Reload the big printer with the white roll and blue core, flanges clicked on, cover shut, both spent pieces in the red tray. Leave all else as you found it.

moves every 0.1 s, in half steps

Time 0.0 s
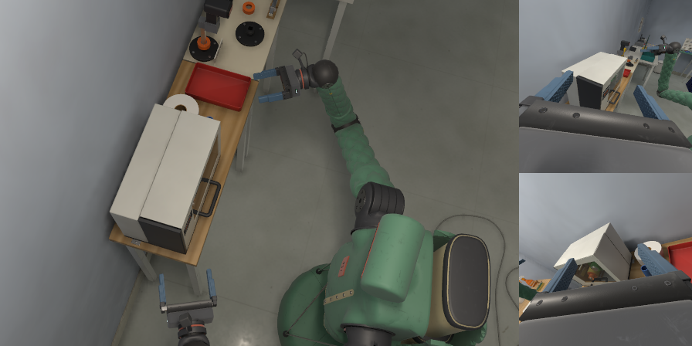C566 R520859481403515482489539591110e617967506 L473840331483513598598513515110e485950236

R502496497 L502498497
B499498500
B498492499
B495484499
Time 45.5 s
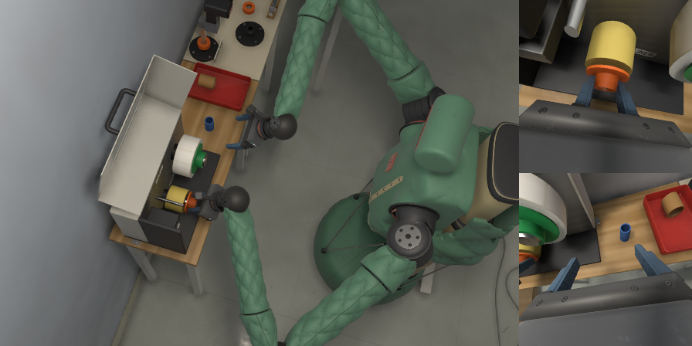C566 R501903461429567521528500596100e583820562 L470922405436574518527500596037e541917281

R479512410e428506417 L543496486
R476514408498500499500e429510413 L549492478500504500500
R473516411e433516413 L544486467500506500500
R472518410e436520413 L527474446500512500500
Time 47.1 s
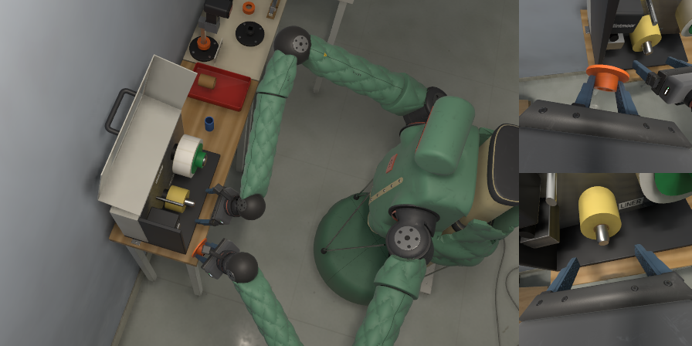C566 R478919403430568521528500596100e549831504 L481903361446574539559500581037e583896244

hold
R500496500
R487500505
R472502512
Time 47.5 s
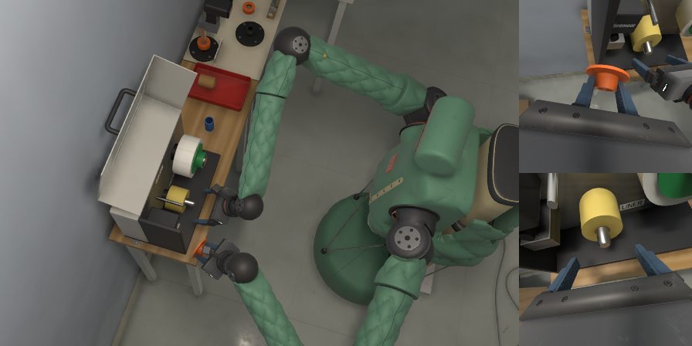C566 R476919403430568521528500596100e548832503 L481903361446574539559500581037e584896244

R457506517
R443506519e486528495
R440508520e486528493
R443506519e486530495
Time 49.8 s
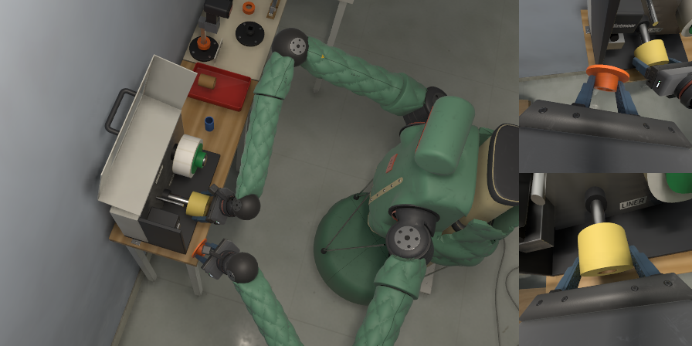C566 R477922403430568521528500596080e548833504 L481903361446574539559500581037e584896244

R564488541500502500500e512488532
R551480574498504499500e520484560
R543476593499504497500e526484576
R538476601499504497500e530488584
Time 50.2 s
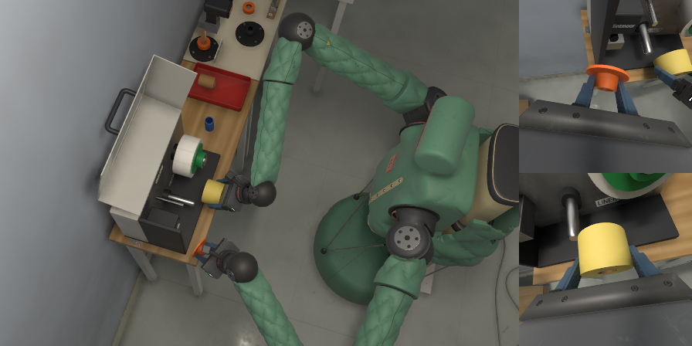C566 R488920417431569521530500596080e553828517 L480903361446574539559500581037e584896244

R537476602501504498500e535488584
R536476600501506498500e538488582
R536476600e543490583
R535476604498504499500e550492587
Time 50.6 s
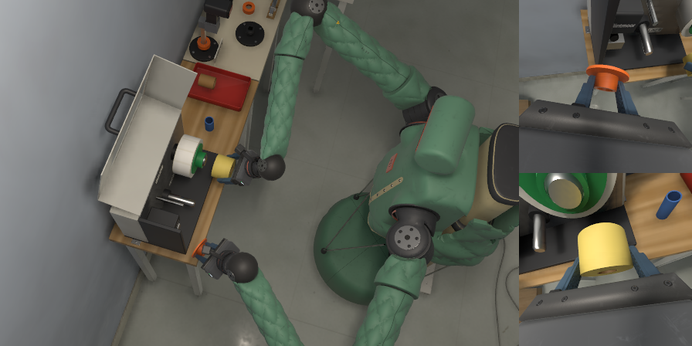C566 R496916438432570523532500595080e563824536 L480903361446574539559500581037e584896243

R534478603498504499500e552496587 L502496501
R531482604e553502582
R527486603500502500500e556506582
R523490605e559512584
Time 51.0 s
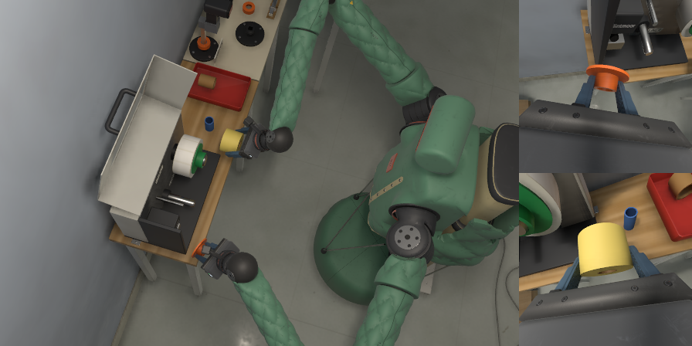C566 R502912458433570524534500594080e577823557 L480903361446574539559500581037e584896243

R518494604e562518583
R513496606e563524582
R510502606502498501500e564530580
R505504605502496501500e566534577
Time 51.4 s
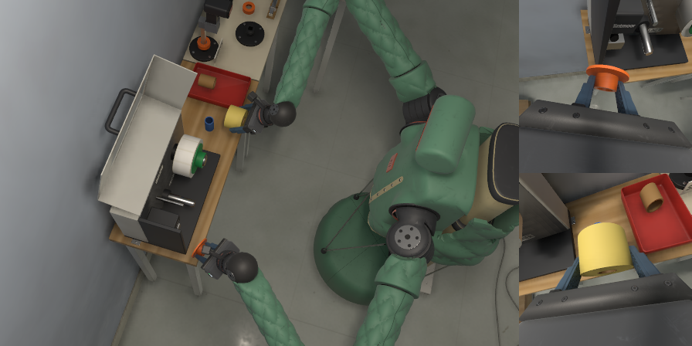C566 R505912480433570524534500594080e592827576 L480903361446574539559500581037e584896243

R503506606501496503500e570536575
R503506606e571538570
R504506604501498503500e571540563
R502508596502496501500e567546558
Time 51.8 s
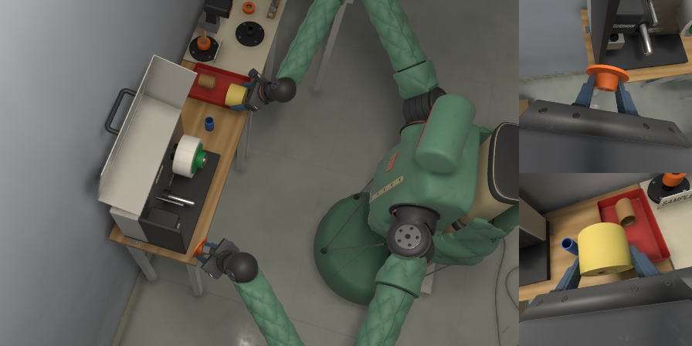C566 R505914503431569522532500595080e610835593 L480903361446574539559500581037e584896243

R501506588502496501500e560570561
R502502564501498503500e542562545
R504502544
R504498519
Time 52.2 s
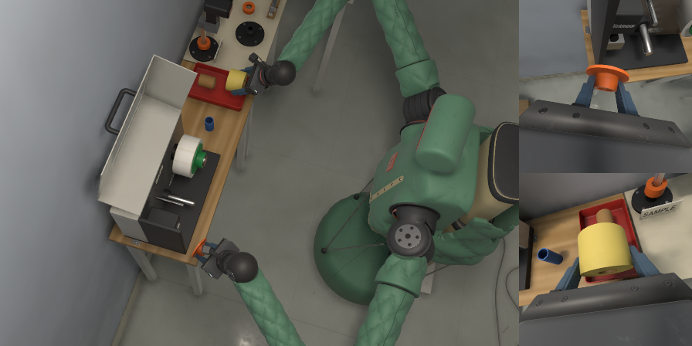C566 R505916521430568521529500596080e621846603 L480903361446574539559500581037e584896243

hold
hold
hold
hold
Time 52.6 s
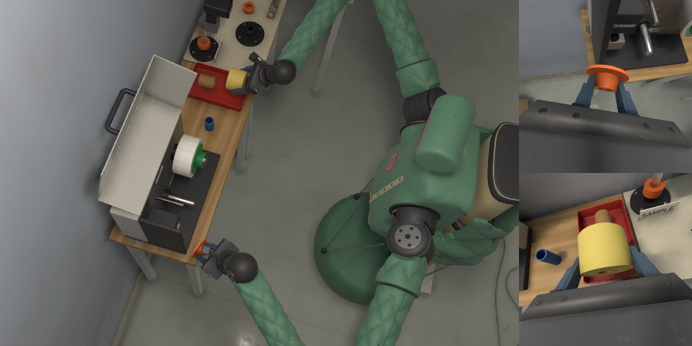C566 R505916521430568522529500596080e622846603 L480903361446574539559500581037e584896243

hold
R501498503
hold
hold
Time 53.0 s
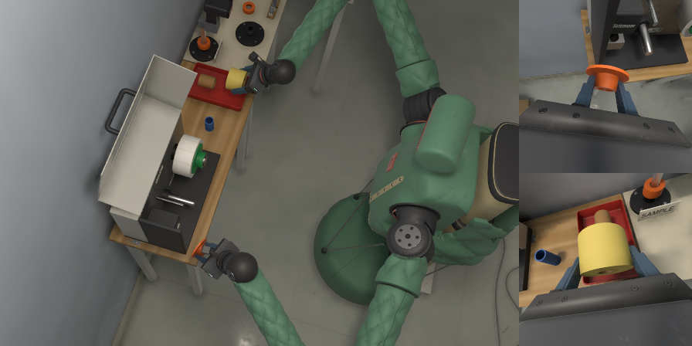C566 R505916521430568521529500596080e622846603 L480903361446574539559500581037e584896243

hold
R495508504
R487522505
R481534506
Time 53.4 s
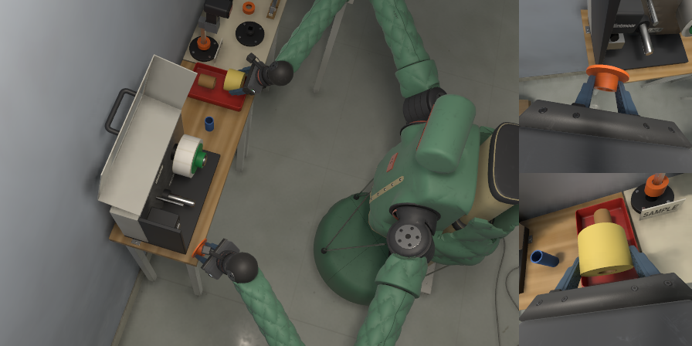C566 R503920522430568522529500596080e620848603 L480903361446574539559500581037e584896243

R478540507e470514491
R484538506
R491530503
R497524505
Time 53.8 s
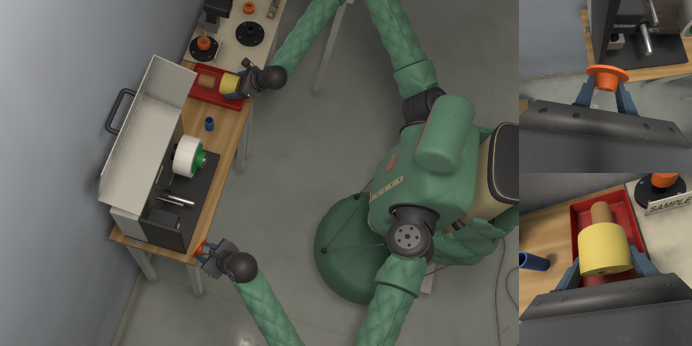C566 R499928523430568522529500596080e616851602 L480903361446574539559500581037e584896243

R499520504500498500514
R501514503
R502502501
hold
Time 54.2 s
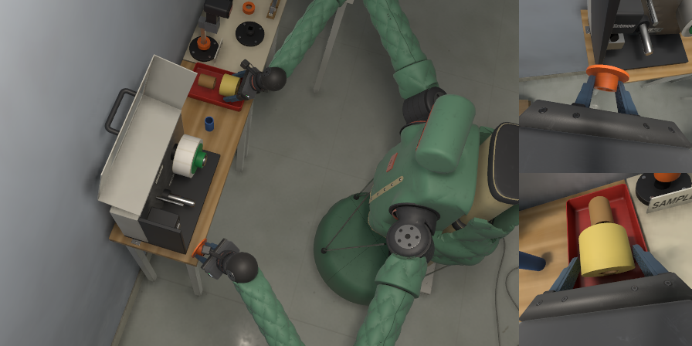C566 R499931523430568521529500596094e615853602 L480903361446574539559500581037e584896243

hold
hold
R507484500e496490495
R514466497e503480495
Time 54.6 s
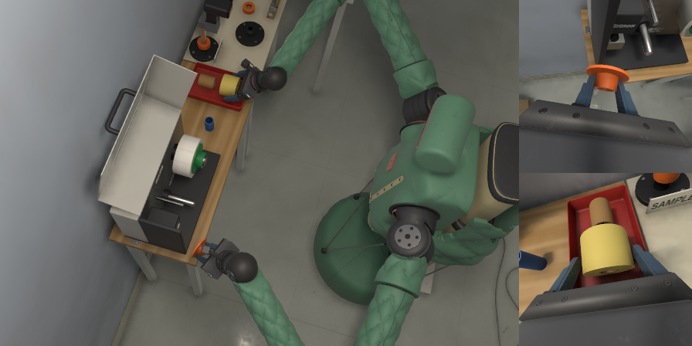C566 R499930523430568521528500596094e616852602 L480903361446574539559500581037e584896243

R522440496e516476499
R526424491e518472498
R517426468e494462484
R503442442499500497460e460456466
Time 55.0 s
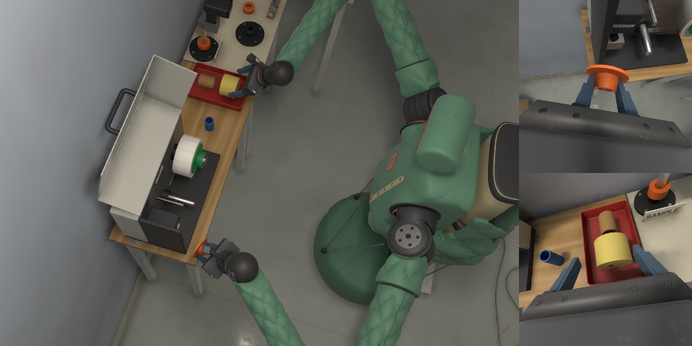C566 R503916519430568521528500596094e619845602 L481903361446574539559500581037e585896243

R483474423499500494500e426464449
R468504413497500493500e405474440
R461520408497500493500e395484431
R463520412499500494500e400488430
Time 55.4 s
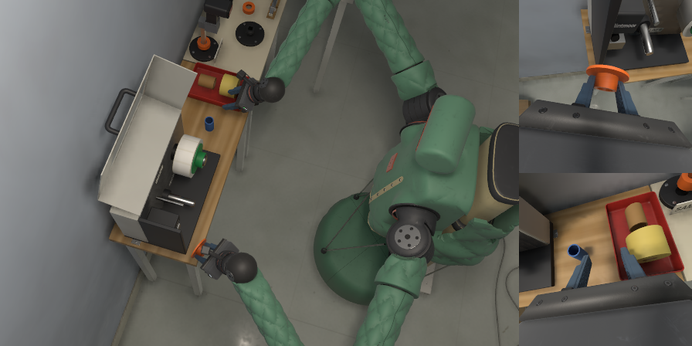C566 R496916499434572520529500596054e602838590 L480903361446575539559500581037e584896243

R468518415498498496500e410496434
R472514428498498496500e424500441
R478512447e441504452
R487504467498500499500e461504468
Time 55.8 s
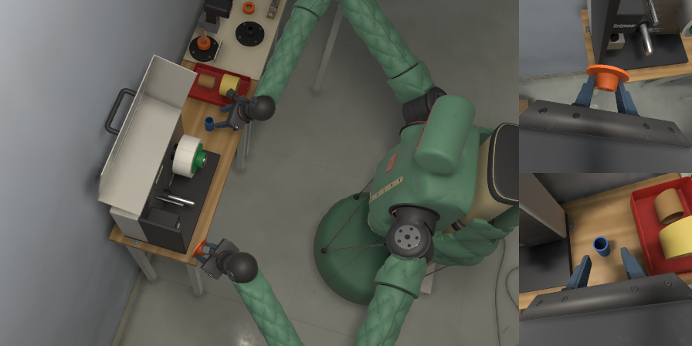C566 R490919484436574519528500596054e587836577 L480903361446574539559500581037e584896243

R496500485
hold
hold
hold
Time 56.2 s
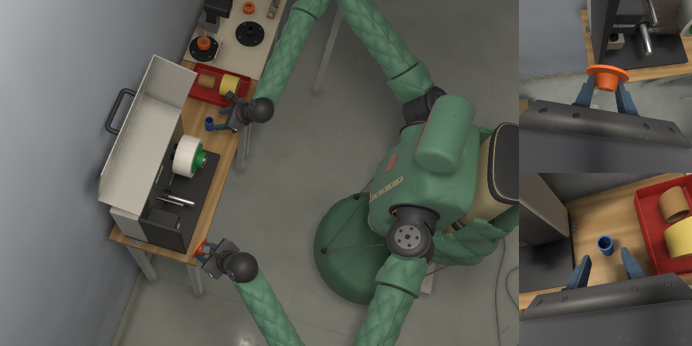C566 R489919483436574519528500596054e585836576 L480903361446574539559500581037e584896243

R495506504
R485518507
R477528509
R473532511
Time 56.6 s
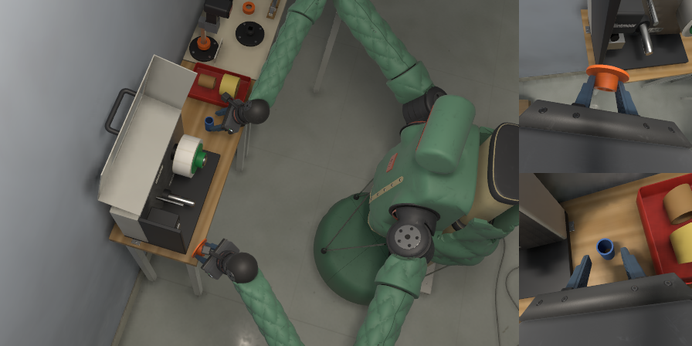C566 R485924484436574519528500596054e583839575 L480903361446574539559500581037e584896243

R470532511e476524489
R472530510e476520486
R477524509
R485518507500500500472
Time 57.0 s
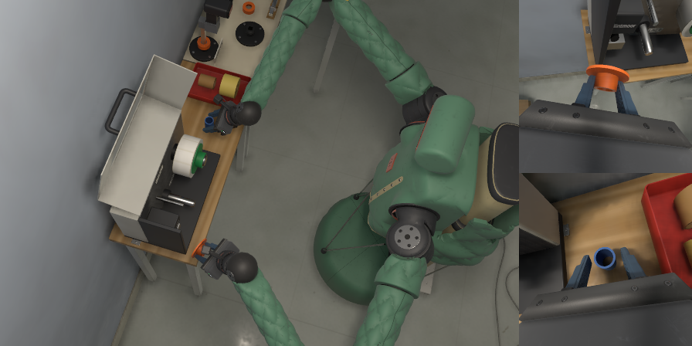C566 R479931486436574519528500596054e580843574 L480903361446574539559500581037e584896243

R494508505
hold
hold
hold
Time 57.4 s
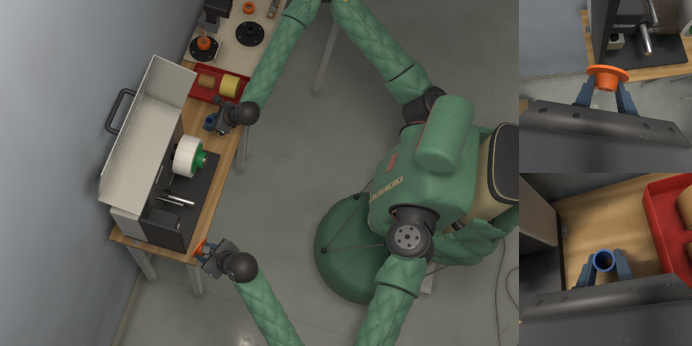C566 R478932486436574519528500596031e579844574 L480903361446574539559500581037e584896243

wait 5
R504496501
R510484500503496499500
R517470497506492499500
R526454494514486497500e510466492
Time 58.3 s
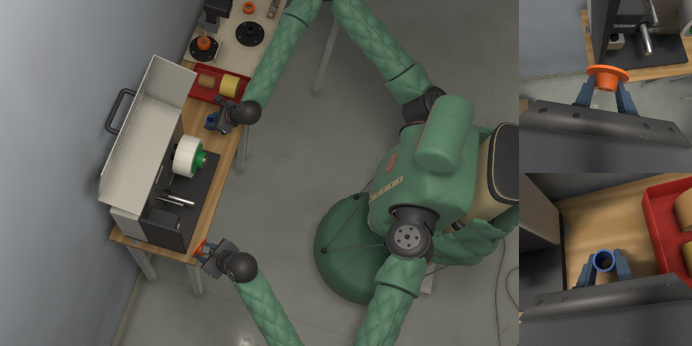C566 R479930486436574519526498597031e581842575 L480903361446574539559500581037e584896243

R534446492521478495500e513452487
R534446492530466491500e516450487
R533458494538458490500e514450483
R532470495541454489500e512452479
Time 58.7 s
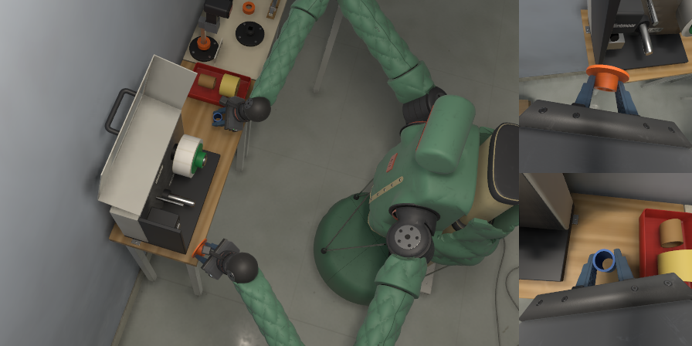C566 R487919484435574519501475597031e586831573 L481903361446574539559500581037e584896243

R528474495544452489500e511452476
R527478492545450487500e508454471
R526478486547450488500e505452467
R526480476547450488500e497452459
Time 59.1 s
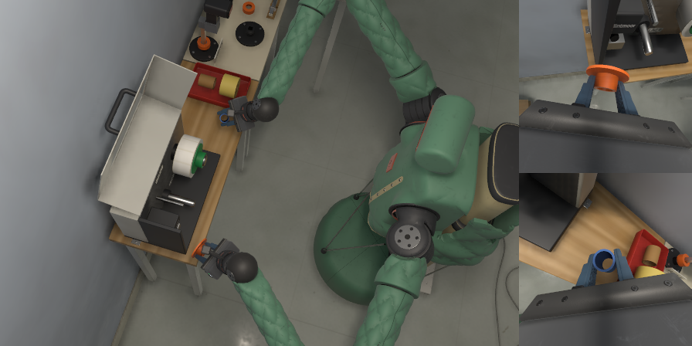C566 R492914482434572520464446576031e589819568 L480903361446574539559500581037e584896243

R525484466545452487500e491454450
R524488454544452489500e484454438
R522492443546452490500e476456428
R517494432547452488500e469456414
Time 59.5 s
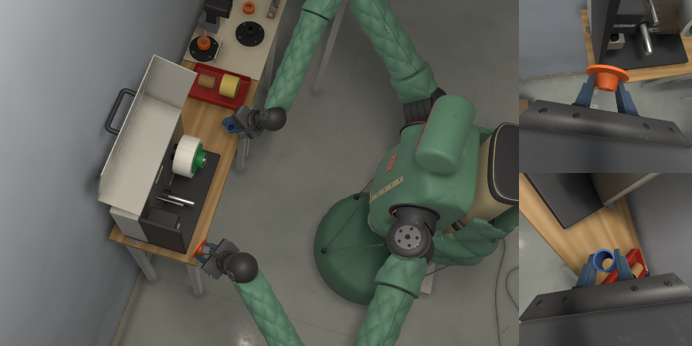C566 R497912472433571520437431536031e588808555 L480903361446574539559500581037e584896243

R515496421547452488500e466456401
R515500411547450488500e462460389
R511502406547452488500e461466384
R502506405545452487500e461476379
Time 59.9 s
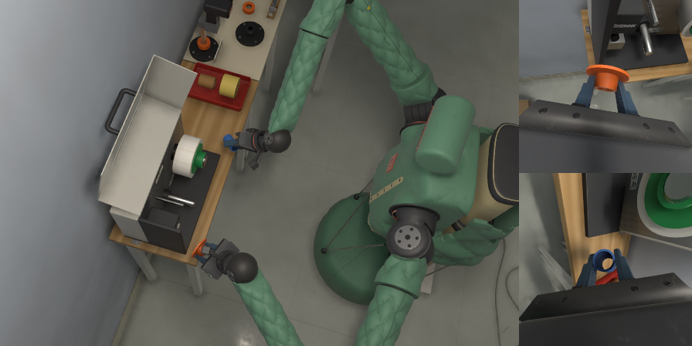C566 R500912453432570521427433485031e582798532 L480903361446574539559500581037e584896243

R496508403547452488500e462482375
R487510402547452488500e461490372
R480514402547452488500e463500373
R470516402547454488500e462510375
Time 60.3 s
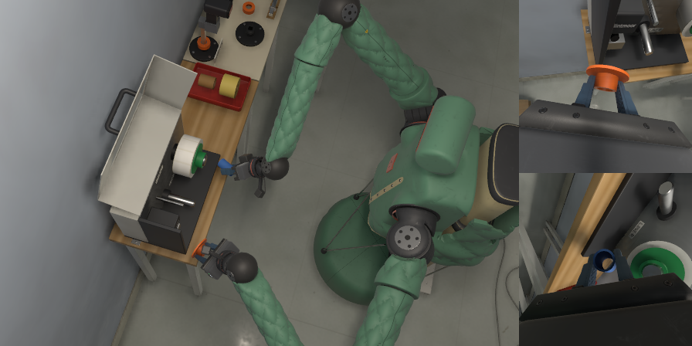C566 R497915431431569521436454439031e576793506 L480903361446574539559500581037e584896244

R462518404547454488500e463518378
R460518410543456490500e467524388
R463516419539460493500e458544423
R469512433533468494500e449558458
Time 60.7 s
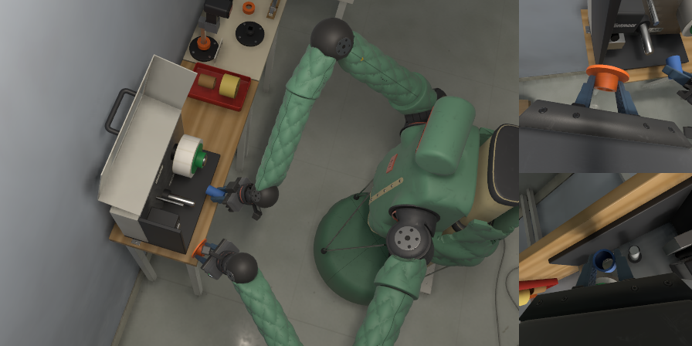C566 R488920411429568521458484411031e570797484 L480903361446574539559500581037e583896244

R473510448526474494500e449560479
R483506464517482497500e458550491
R490502476511488498500e467542495
R498498489e480526494
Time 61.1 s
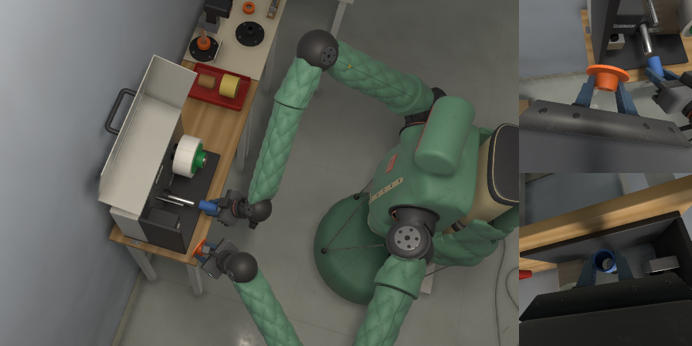C566 R483922402429567521471499404031e562806482 L480903361446574539559500581037e583896244

Re487516494
hold
hold
R489498505
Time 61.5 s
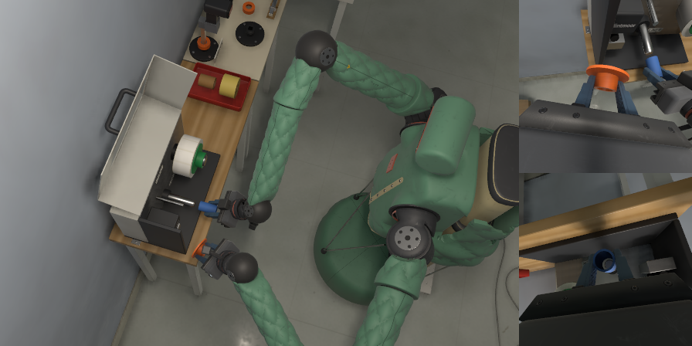C566 R483922401429567521472500404031e562807482 L480903361446574539559500581037e584896244

R479498510502498501500
R476498510
R480498508500500500500
R473498511
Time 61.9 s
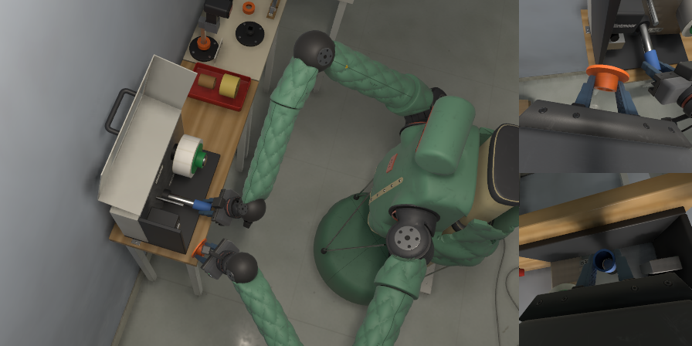C566 R478922403429567521472500404031e560808483 L480903361446574539559500581037e584896244

R462496513
R454496514
R450496517
R455496516
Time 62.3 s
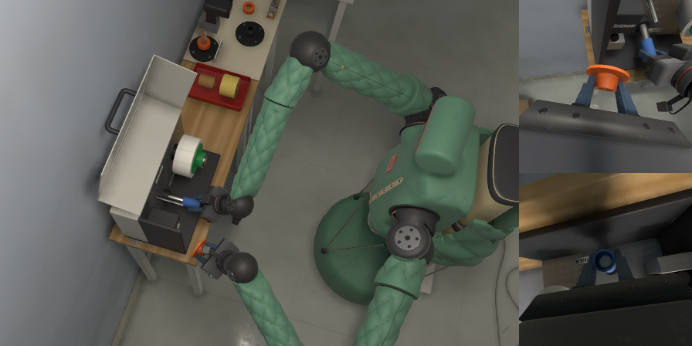C566 R468922406429567521472500404031e558812485 L480903361446574539559500581037e584896244

R468496512
R484494506
R497496505
hold
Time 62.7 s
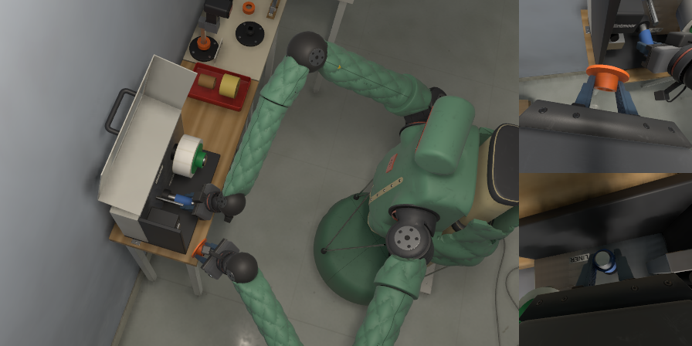C566 R463922407429567521472500404031e557814486 L480903361446574539559500581037e584896244

hold
R502496501500500500519
hold
hold
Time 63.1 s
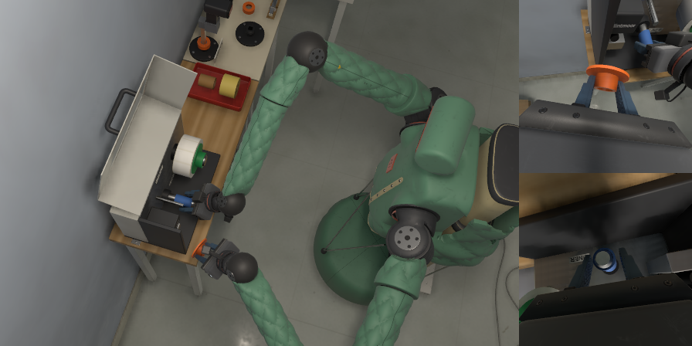C566 R463922407429567521472500404048e557814486 L480903361446574539559500581037e584896244

hold
hold
hold
hold
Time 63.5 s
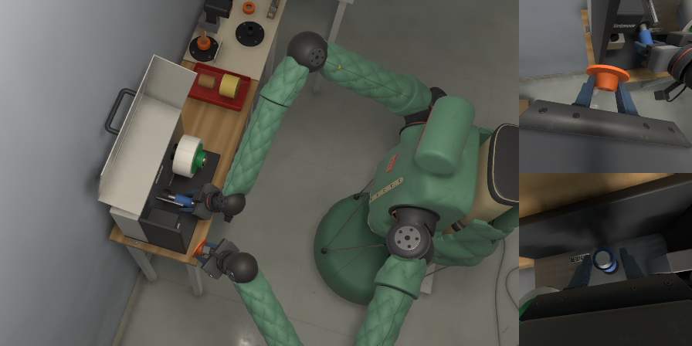C566 R463922407429567521472500404050e557814486 L480903361446574539559500581037e584896244

hold
R506496502
R518490498e500500486
R534482492
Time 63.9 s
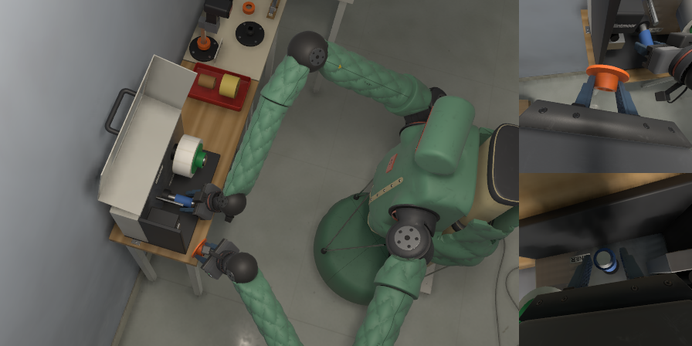C566 R464922407429567521472500404050e557812486 L480903361446574539559500581037e584896244

R558468489497502501500
R573454492
R568434510490506500500
R555420530484510499500 L504498505
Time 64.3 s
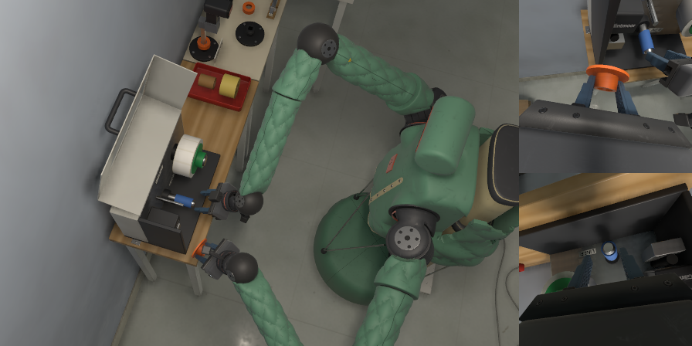C566 R477913406429567520470497405050e564804489 L480903361446574539559500581037e584896244

R547408544481512499500e541460567 L503504517500496500500
R542408548481512499474e545462569 L504510529500492500500
R539408546479512498500e544468571 L505518549500488500500
R539408546478512500500 L505526567500484500500
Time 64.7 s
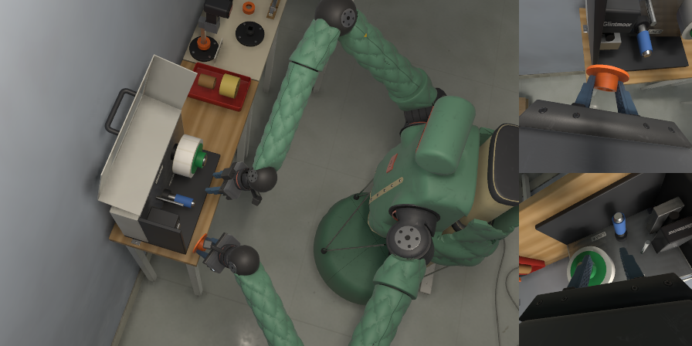C566 R487893415431570516462483409044e576794506 L481906367444574537554500584037e578899247

R536406544480514501500 L506534584499480502500
R531404540479514498500 L509538593499478502500e411546563
R520400535479516498500e540484551 L508540595500476500500e409546573
R511396530479516498500e533484540 L508538595500476500500
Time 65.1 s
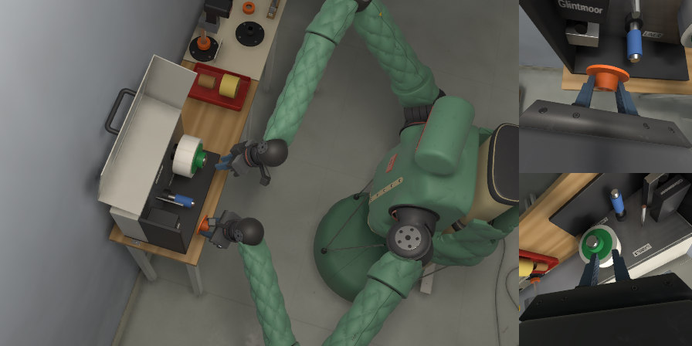C566 R493873424433573512453470417024e588788522 L482915386439574527540500592037e560908259

R501390523479518498500e526488530 L502536589500478500500
R495392518478520497500e517496521 L493530578499482502500
R484392513481520496500e507498507 L477516552500490500500
R475394505481520496500e497500493 L468502526500496500500
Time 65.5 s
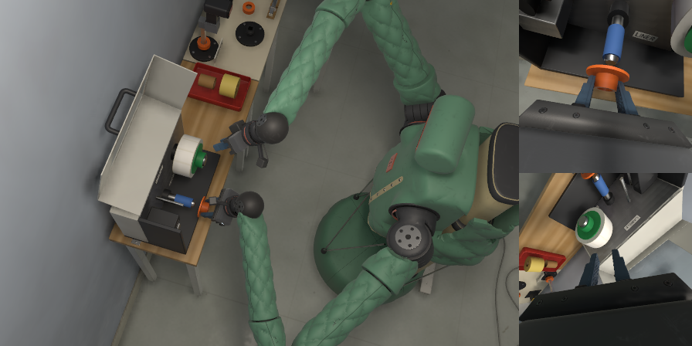C566 R491850428436576509441459431024e594785527 L479921402436574518528500596037e545916275

R471398500481520496500e490502483 L470498511
R468394497481522496500e485500475 L477496509
R464398500482522498500e480500469 L477496509
R464398500482520498500e479502464 L474496509
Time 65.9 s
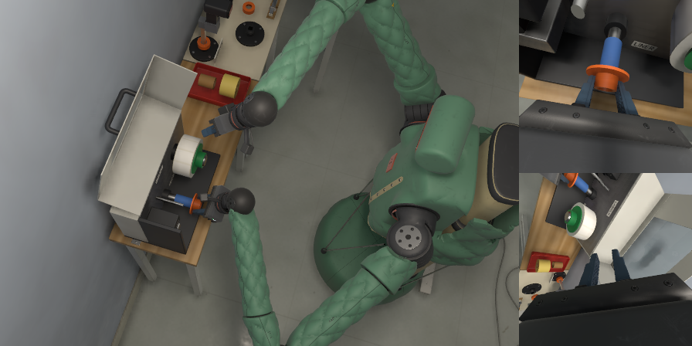C566 R483828427440579508429452448024e594783524 L473922404436574518527500596037e542916279

R463398501481520496500e477504460 L473496511
R463398501481522496500e474506453 L476496510
R457404502481522496500e467508449 L483496508
R448410506476524496500e459514443 L485496507
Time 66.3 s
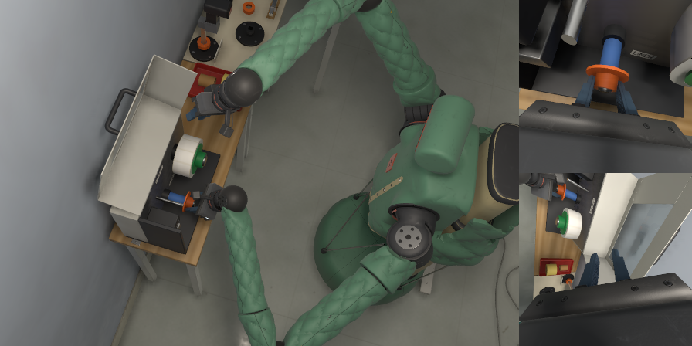C566 R474806427444583506421449467024e591783515 L468922406436575518527500596037e540917282

R436428512475526495500 L485496507
R424446519475526495500 L483496508
R417468523475524495500 L483496508
R409484527473524494500 L484496506
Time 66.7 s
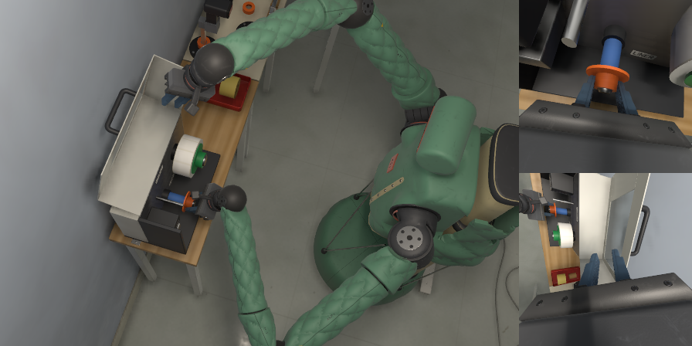C566 R459794430449586499414449493024e581788504 L468922406437575518528500596037e539917282

R406498531473524494500 L489496505
R409506530475524495500 L496496502
R423508527479520495500 L502496501
R440506520482516498500 L507496500
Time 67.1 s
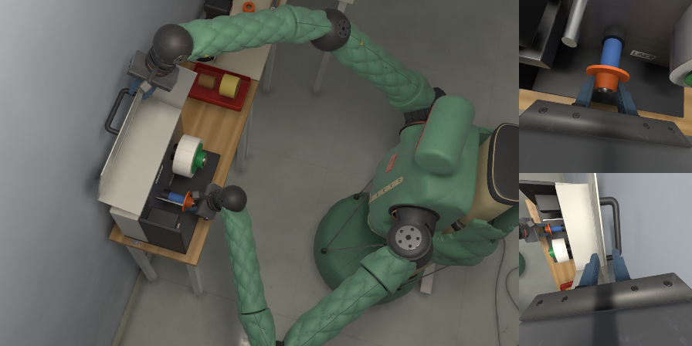C566 R441794435453588492412455515024e568799492 L468922406436575518528500596037e539917282

R461502515487512498500
R480498511493508500500 L508496503
R495498507
R504498505
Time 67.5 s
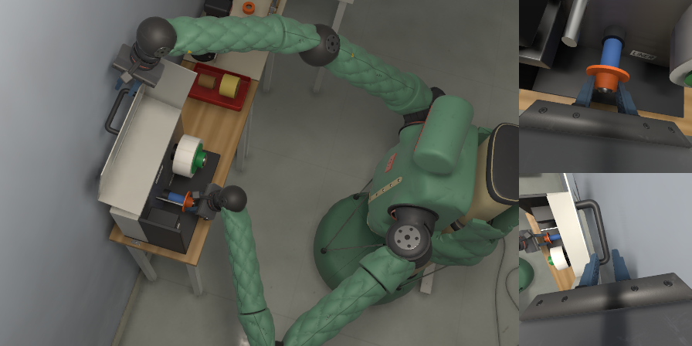C566 R432795438454588488413458525024e564804485 L468922406436575518528500596037e539917282

hold
hold
L502496501
hold
hold
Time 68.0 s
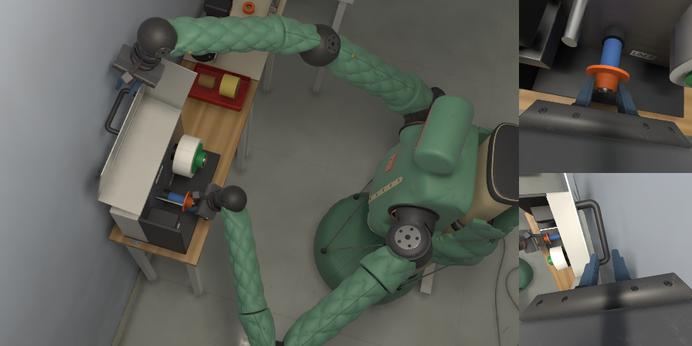C566 R432795438454588488413457525024e564804485 L468922406436575518528500596037e540917282

hold
R500514500 L503496499500500500518
R492528497
R483542496
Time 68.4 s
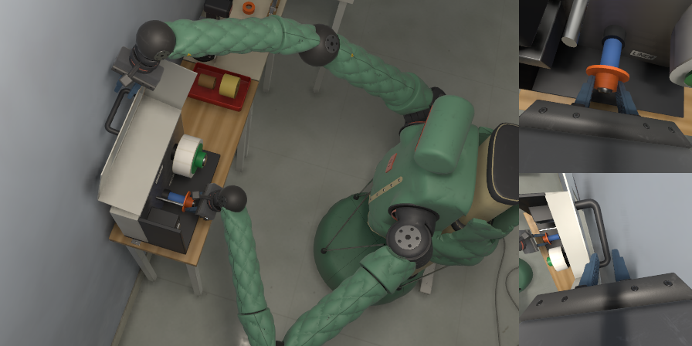C566 R431797437454588489413457525024e563805485 L468922406436575518528500596038e540917282

R480548494
R483542496
R491528499498500499485 L506496502
R499514502 L520492499
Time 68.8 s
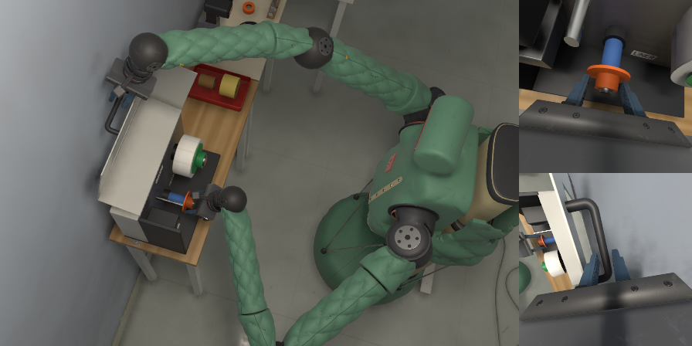C566 R426807436454588488413458525024e560809486 L468922405436575518528500596055e540917281

L537488492
R505498503501500503500 L547480477500502500500
R506496502 L551474460500506500500
R518492498501498503495 L536470437500512500500
